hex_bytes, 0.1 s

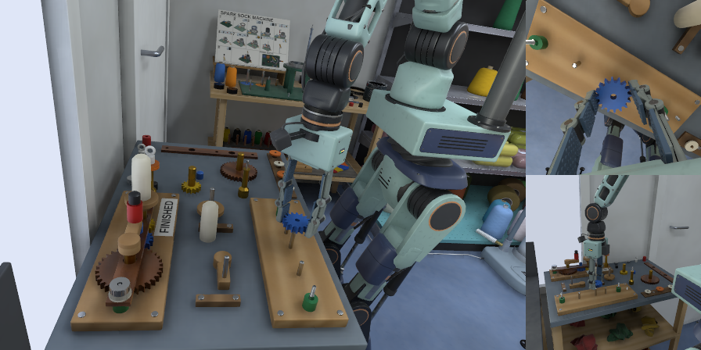R 117 356 541, 0 100 -1, -80 0 60, 50. Base. Camera 447, 7 46 89, 99 -15 0

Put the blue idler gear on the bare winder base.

7FF7FF81F800800800B6E800800800
